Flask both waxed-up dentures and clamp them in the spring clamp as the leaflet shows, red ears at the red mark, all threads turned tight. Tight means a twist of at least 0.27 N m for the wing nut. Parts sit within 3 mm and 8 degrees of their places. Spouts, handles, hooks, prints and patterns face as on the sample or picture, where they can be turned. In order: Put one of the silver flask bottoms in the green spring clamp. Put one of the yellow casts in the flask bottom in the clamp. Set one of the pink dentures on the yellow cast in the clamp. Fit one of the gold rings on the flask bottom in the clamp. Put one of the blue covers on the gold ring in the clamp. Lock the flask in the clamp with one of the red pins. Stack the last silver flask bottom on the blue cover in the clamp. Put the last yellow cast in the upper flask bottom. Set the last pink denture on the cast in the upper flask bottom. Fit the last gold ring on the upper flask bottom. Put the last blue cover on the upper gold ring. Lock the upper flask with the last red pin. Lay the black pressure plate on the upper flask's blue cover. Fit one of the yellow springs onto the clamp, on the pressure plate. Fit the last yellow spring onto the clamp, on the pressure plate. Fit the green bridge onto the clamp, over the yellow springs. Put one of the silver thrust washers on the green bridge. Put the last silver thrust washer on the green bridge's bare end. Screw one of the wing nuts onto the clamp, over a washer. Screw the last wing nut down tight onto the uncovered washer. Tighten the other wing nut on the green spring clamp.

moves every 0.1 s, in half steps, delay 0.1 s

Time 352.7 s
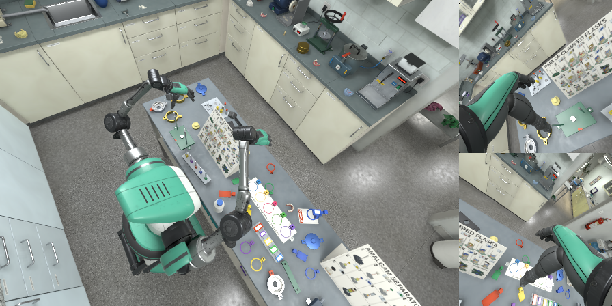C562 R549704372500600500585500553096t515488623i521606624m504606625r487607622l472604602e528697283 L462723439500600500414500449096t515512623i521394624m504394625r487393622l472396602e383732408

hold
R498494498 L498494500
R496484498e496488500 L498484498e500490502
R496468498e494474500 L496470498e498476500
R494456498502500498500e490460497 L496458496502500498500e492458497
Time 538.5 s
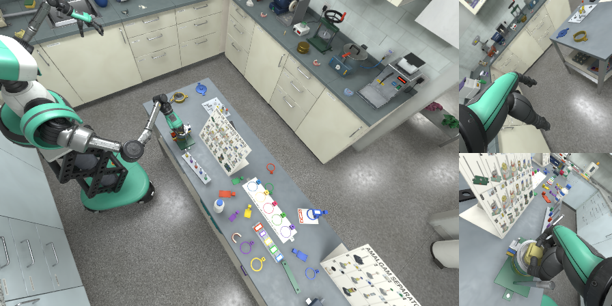C562 R454777434514599509559500419012t517527607i517565608m507545563r490543556l478542551e409732369 L313723560500600500407500463094t515508624i523401626m507398626r490460566l478461560e234721512

R500510500
R500510500
R498510500
R498510500
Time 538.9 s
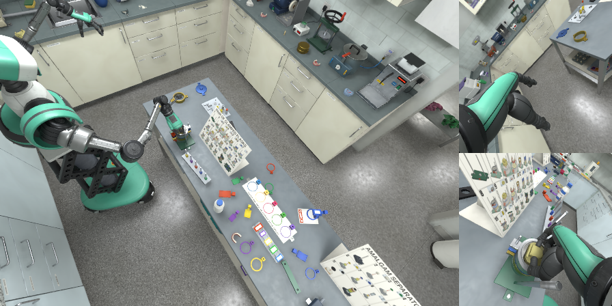C562 R454780434514599509559500419012t517527607i517565608m507545563r490543556l478542551e408733369 L313723560500600500407500463094t515508624i523401626m507398626r490460566l478461560e234721512

R500508500
hold
R500498500
hold
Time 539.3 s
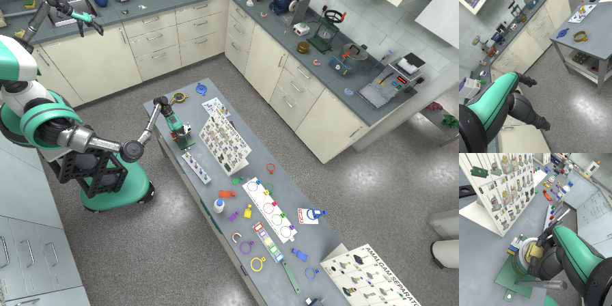C562 R454781434514599509559500419012t517527607i517565608m507545563r490543556l478542551e408733369 L313723560500600500407500463094t515508624i523401626m507398626r490460566l478461560e234721512

hold
hold
hold
hold
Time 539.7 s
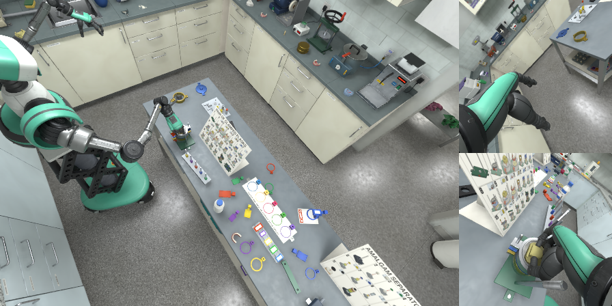C562 R454781434514599509559500419012t517527607i517565608m507545563r490543556l478542551e408733369 L313723560500600500407500463094t515508624i523401626m507398626r490460566l478461560e234721512

hold
R502500502
R502500502500502500500
hold
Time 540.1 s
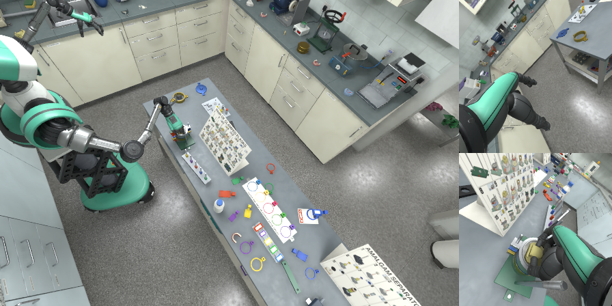C562 R454781434514599509559500419012t517527607i517565608m507545563r490543556l478542551e408733369 L313723560500600500407500463094t515508624i523401626m507398626r490460566l478461560e234721512

hold
Rt501508497i502490495
Rt500503499i501496499
Rt500499500i500501500
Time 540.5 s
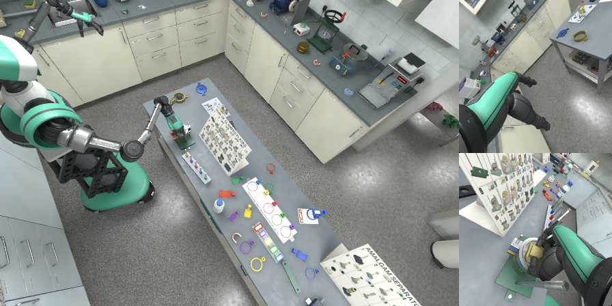C562 R454781435514599509558500419013t517527607i517565608m507545563r490543556l478542551e408734369 L313723560500600500407500463094t515508624i523401626m507398626r490460566l478461560e234721512

Rt500498500
Rt500498500i500502500
Rt499497500i499502500
Ri499503500
Rt500499500m500499502r500499502l500499501
Rm500499505r500498503l501498503
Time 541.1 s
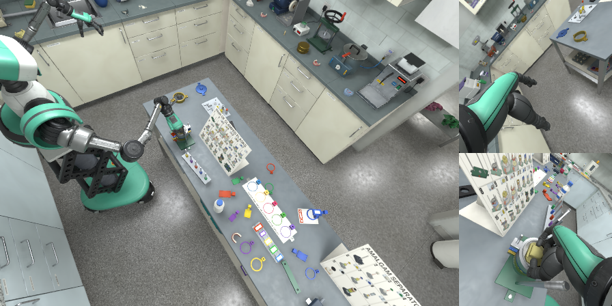C562 R454781435514599509558500419018t516524607i517569608m507545563r490543557l478542551e408734369 L313723560500600500407500463094t515508624i523401626m507398626r490460566l478461560e234721512

Rm500499505r500498503
R500496498m500500504r500499502l501499502
R500478498500498500500i500501499r500500502l500500502
R500456498498492502500
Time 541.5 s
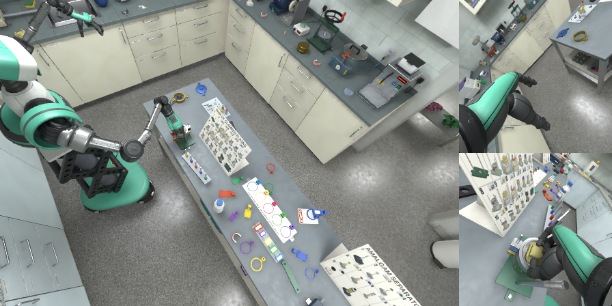C562 R454780435514599509559500419018t516524607i517569608m507544569r490541560l478540554e408733369 L313723560500600500407500463094t515508624i523401626m507398626r490460566l478461560e234721512

R504428498496474506500
R508408495493452510500
R525406480489436509500m500500501r500500502l501500501
R542418465487430509500i500499501m500500503l501499502
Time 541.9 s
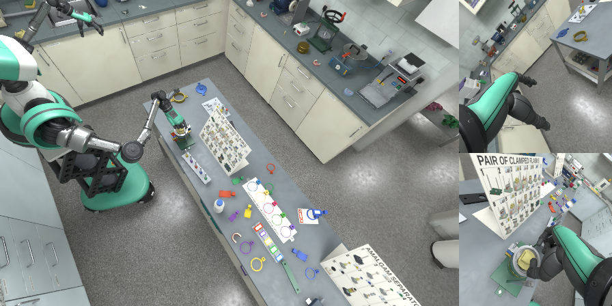C562 R455765434507599508576500435018t516524607i517571607m507544569r490541561l478540555e411728365 L313723560500600500407500463094t515508624i523401626m507398626r490460566l478461560e234721512

R559432452485428509500m500500504r500500502l501499503
R568446444486428507500t501500500i500499500r500500502e499444428
R572466441484428503500m500500502r500500502l500500502e491450427
R572488439484428501500e486460435
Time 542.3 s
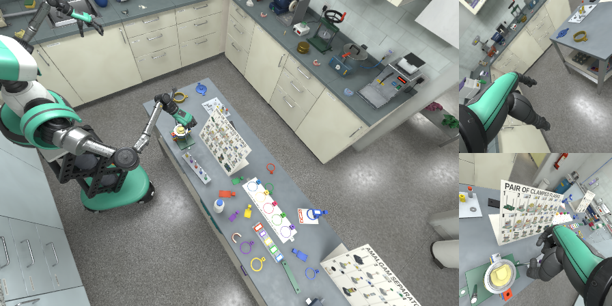C562 R470752422499600497599500487018t517524607i517569608m507544573r490541564l479539558e411714348 L313723560500600500407500463094t515508624i523401626m507398626r490460566l478461560e234721512

R572514441484430499500r500499501e484472445
R568532442486434497500r500499501
R557538450488442497500
R547534459490454495500r500500501
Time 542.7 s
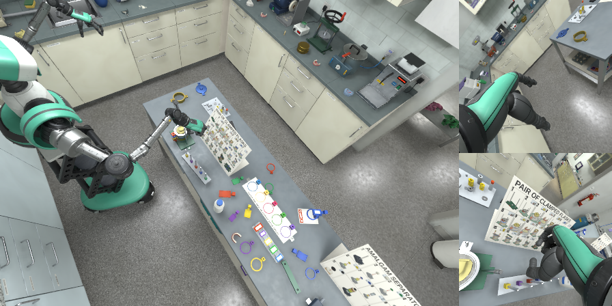C562 R482756411503599488596501529017t517524607i517569608m507544574r490540565l478539559e409711340 L313723560500600500407500463094t515508624i523401626m507398626r490460566l478461560e234721512

R534526470494468496500
R521518481496480498500
R509508491498490498500
hold
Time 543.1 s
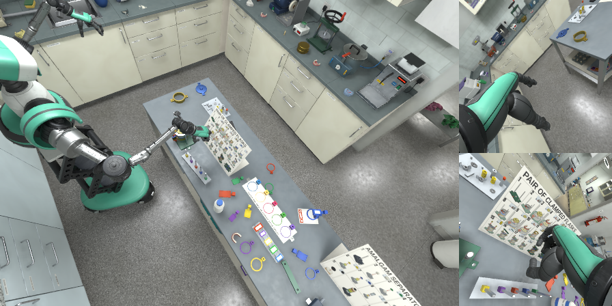C562 R489760406507599485588501548017t517524607i517569608m507544574r490540566l478539559e408710337 L313723560500600500407500463094t515508624i523401626m507398626r490460566l478461560e234721512

hold
R500500500
hold
Rt500498504i499504506
Rt501489513i498515515
Rt500476517i498528516
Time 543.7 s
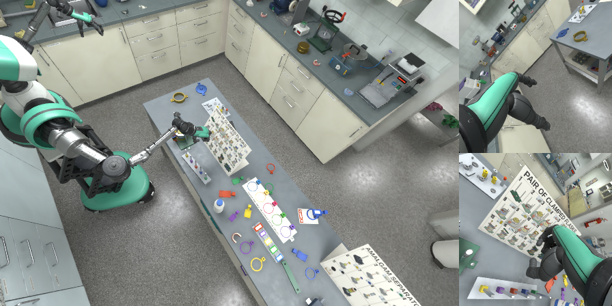C562 R489761406508599485587500549020t517523609i516572612m507544574r490540566l478539559e407710337 L313723560500600500407500463094t515508624i523401626m507398626r490460566l478461560e234721512

Rt499470511i500529508
Rt500476503
Rt498487499i501508499
hold
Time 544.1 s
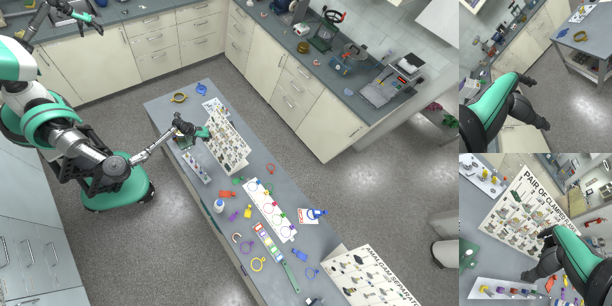C562 R489761406508599485587500549065t517493624i515603624m507544574r490540566l478539559e407710337 L313723560500600500407500463094t515508624i523401626m507398626r490460566l478461560e234721512

hold
hold
B503497496
B509493489
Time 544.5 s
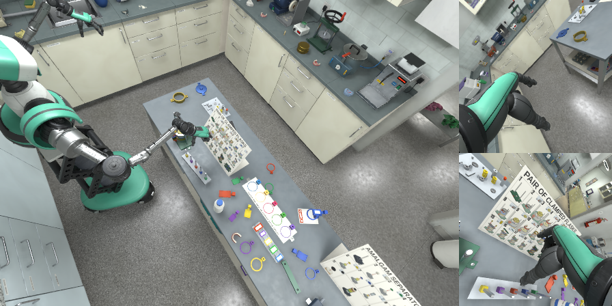C562 R489761406508599485587500549071t515488623i516604624m507544574r490540566l478539559e407710337 L313723560500600500407500463094t515508624i523401626m507398626r490460566l478461560e234721512

B515488480
B521482472
B527477464
B532473458
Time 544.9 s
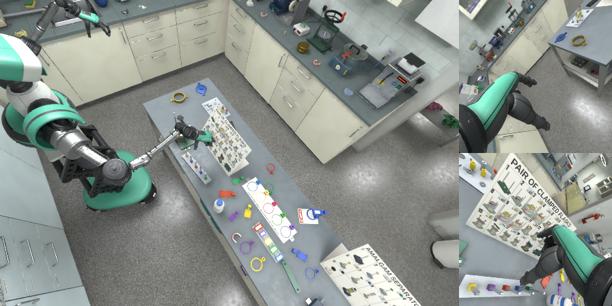C562 R495760397508598484590500544071t515488623i516604624m507544574r490540566l478539559e411710332 L327723560501600500405501468094t515508624i523401626m507398626r490460566l478461560e246721516

B535470453
B538466449
B540464446
B541464444
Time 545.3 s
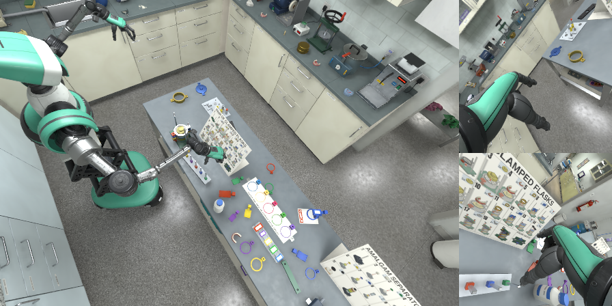C562 R513760368505598483595500530071t515488623i516604624m507544574r490540566l478539559e421710315 L372723555500600500401500483094t515508624i523401626m507398626r490460566l478461560e290721524

B542464443
B541464444
B539465447
B536468451
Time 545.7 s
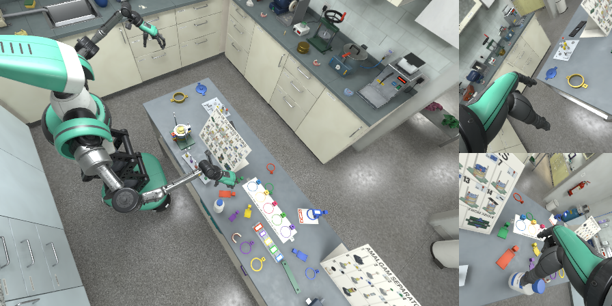C562 R527761335502599483599500514071t515488623i516604624m507544574r490540566l478539559e427710298 L418723542500600500400500499094t515508624i523401626m507398626r490460566l478461560e332721525

B534471455
B529475461
B524480468
B518485475
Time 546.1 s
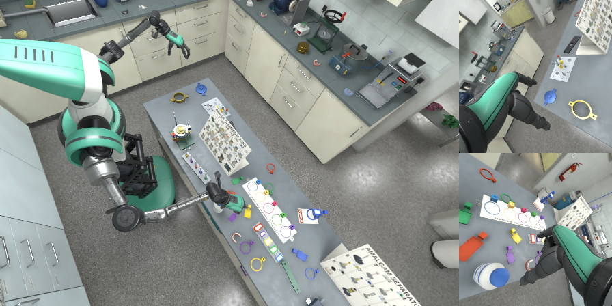C562 R534761311500599483600500503071t515488623i516604624m507544574r490540566l478539559e429710287 L449723528500600500401500510094t515508624i523401626m507398626r490460566l478461560e356721523

B513490483
hold
hold
hold
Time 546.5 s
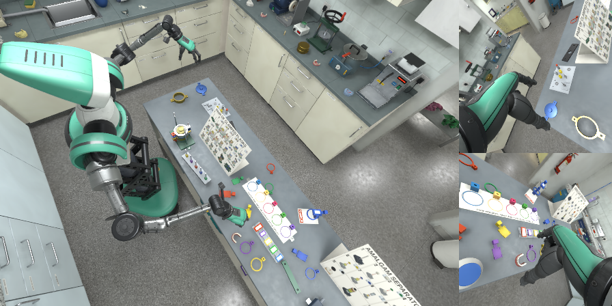C562 R536761299499599483600501498071t515488623i516604624m507544574r490540566l478539559e430710281 L462723521500600500401500515094t515508624i523401626m507398626r490460566l478461560e369721520

hold
hold
hold
hold
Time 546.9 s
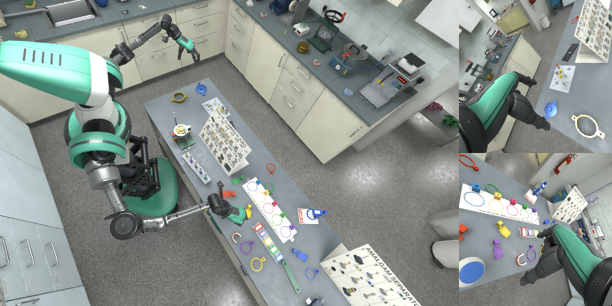C562 R535760300500599483600500498071t515488623i516604624m507544574r490540566l478539559e430710281 L461723522500600500401500515094t515508624i523401626m507398626r490460566l478461560e369721520

hold
hold
hold
hold
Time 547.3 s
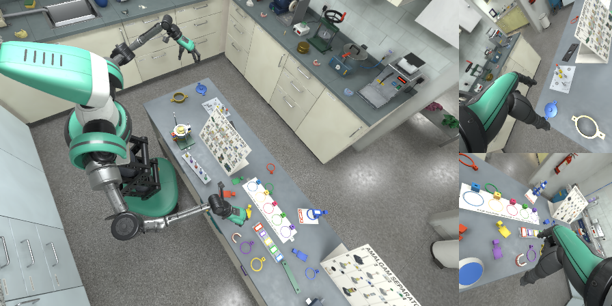C562 R535761300499599483600500498071t515488623i516604624m507544574r490540566l478539559e430710281 L461723522500600500401500515094t515508624i523401626m507398626r490460566l478461560e369721520

hold
hold
hold
hold
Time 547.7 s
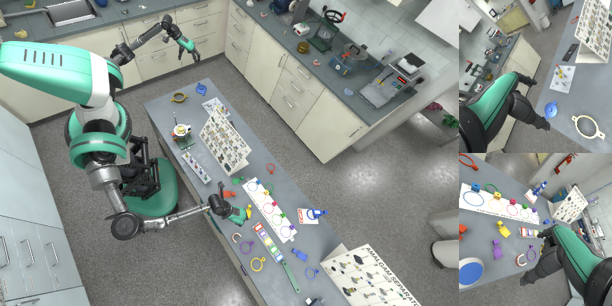C562 R535761300499599483600500498071t515488623i516604624m507544574r490540566l478539559e430710281 L461723522500600500401500515094t515508624i523401626m507398626r490460566l478461560e369721520

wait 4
R503508488498490500500t500506501i500498500
R508518476496480500500t500511501i500493501
R513532459494464500500t500515501i500488501
R517546447492452499500t500513500
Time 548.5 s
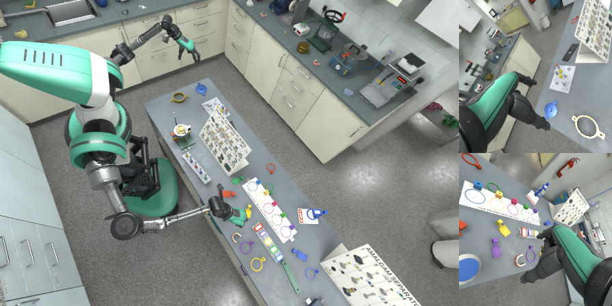C562 R536763297501598481600500508058t515496624i516596627m507544574r490540566l478539559e430710281 L461723522500600500401500515094t515508624i523401626m507398626r490460566l478461560e369721520

R520556439490444497500t500505500i500495498
R520562441490440495500t499502500i499498499
R515570455490438493500t500509500i500497500r500500499
R508578470490440493500t500502500i500498500r500499500
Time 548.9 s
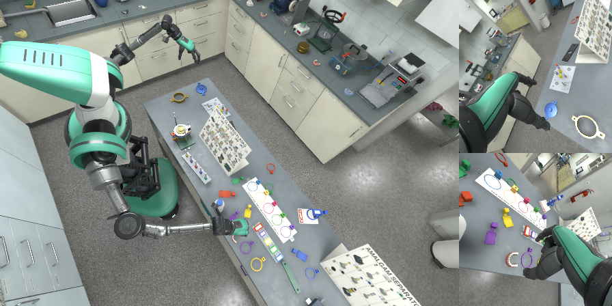C562 R540773286509597478591501541047t515505624i515590625m507544574r490540566l478539559e432713283 L461723522500600500401500515094t515508624i523401626m507398626r490460566l478461560e369721520

R503578486492452493500t500504500i500495500r500500499
R500570494494468496500t500510500i500486500m500500498r500500498l501500498
R498552500496484498500t500499500i500499500m500500501r500500501l501500500
R498534500r500500501l500500501
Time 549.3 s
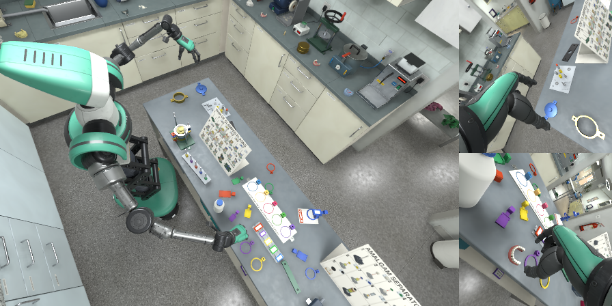C562 R542789283520596479572500569036t515512625i515582626m507544573r490540565l479539559e437722290 L461723522500600500401500515094t515508624i523401626m507398626r490460566l478461560e369721520

R500516500498498500500
hold
hold
hold
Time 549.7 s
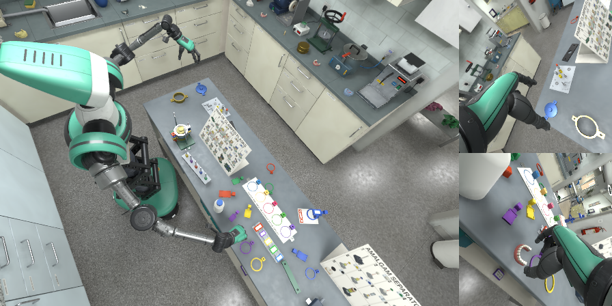C562 R542794283521595479570501572041t515508624i515585625m507544575r490540566l478539560e439725293 L461723522500600500401500515094t515508624i523401626m507398626r490460566l478461560e369721520

hold
R500514498500498500500
R500528496500496498500
R502532498
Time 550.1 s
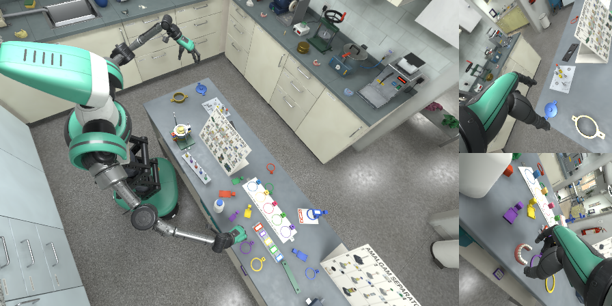C562 R542796282522595479569500573041t515508624i515585625m507544575r490540566l478539560e440726295 L461723522500600500401500515094t515508624i523401626m507398626r490460566l478461560e369721520

R500526498500498500500
R500514502
hold
hold
